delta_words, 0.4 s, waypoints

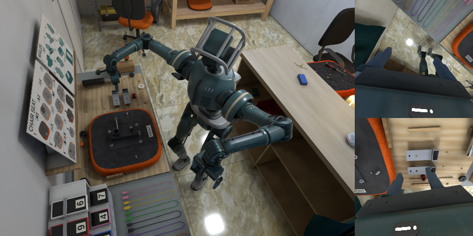R -333 1075 1096, 1 100 1, -46 0 89, 60. L 178 892 405, 0 100 0, -66 0 75, 110. Base. Camera 1277, 6 78 62, 100 -7 0

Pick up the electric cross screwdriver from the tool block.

R right 2 up 23 away 135 ccw 27 L right 0 B500500500
